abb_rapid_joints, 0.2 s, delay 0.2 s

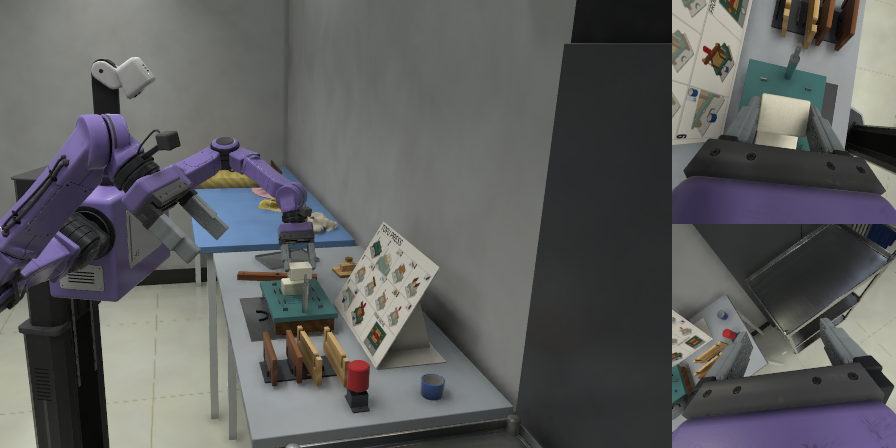R joints 144 90 84 92 52 110 -27, 471 -559 1245, 74 -5 -67, -10 -99 -4, 94. L joints 132 64 42 117 108 51 -47, 494 184 940, 22 -53 -82, -92 -39 0, 63. Torso joints 697. Base. Camera 759 -1408 1526, -10 96 -27, 99 11 3
T_ROB_R: MoveAbsJ [144.2,89.6,83.8,92.4,52.0,109.5,-26.8], vmax, fine, tool0;
T_ROB_R: g_MoveTo 94.0;
T_ROB_L: MoveAbsJ [132.1,63.8,42.2,116.6,107.6,50.9,-46.6], vmax, fine, tool0;
T_ROB_L: g_MoveTo 62.9;
Set_torso [696.6];
Set_base [0.0,0.0,0.0];

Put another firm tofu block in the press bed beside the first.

T_ROB_R: MoveAbsJ [144.2,89.7,83.8,92.4,52.0,109.5,-26.9], vmax, fine, tool0;
T_ROB_L: MoveAbsJ [124.6,61.8,41.9,115.6,108.1,43.3,-47.6], vmax, fine, tool0;
T_ROB_L: g_MoveTo 61.9;
Set_base [-0.2,0.0,0.0];
